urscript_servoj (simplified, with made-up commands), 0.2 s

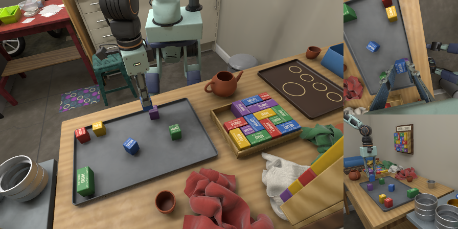R joints -1 31 -11 98 7 51 58, 533 -66 932, 0 0 -100, -94 -33 0, 34. Torso joints 336. Camera 982 67 1352, -65 -7 -75, -2 100 -8
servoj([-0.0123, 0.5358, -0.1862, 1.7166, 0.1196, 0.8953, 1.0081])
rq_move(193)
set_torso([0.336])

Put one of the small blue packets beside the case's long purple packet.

servoj([-0.1050, 0.5258, -0.1794, 1.7096, 0.1131, 0.9144, 1.1109])
rq_move(199)
